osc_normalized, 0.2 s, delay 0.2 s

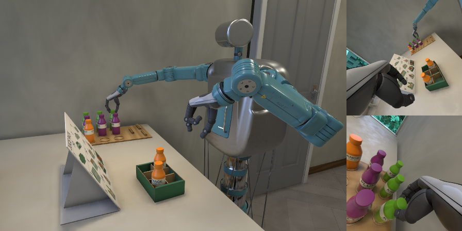R 557 -613 991, 0 0 -100, 90 -44 0, 24, tips 15 25 124, 21 66 126, 4 63 125. L 431 377 1170, 10 -17 -98, -49 85 -20, 17, tips 15 -24 124, 15 -70 125, 6 -43 74. Base. Camera 738 991 1408, -34 -90 -27, -94 35 2

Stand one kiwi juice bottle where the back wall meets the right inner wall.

[-0.006, 0.078, 0.269, -0.001, -0.001, 0.038, 0.80, -0.001, 0.028, -0.008, -0.002, -0.017, -0.008, -0.001, -0.006, -0.001, 0.000, 0.000, 0.000, 0.000, 0.000, 0.000, 0.64, 0.000, 0.000, 0.000, 0.000, 0.000, 0.000, 0.000, 0.000, 0.000, 0.000, 0.000, 0.000]
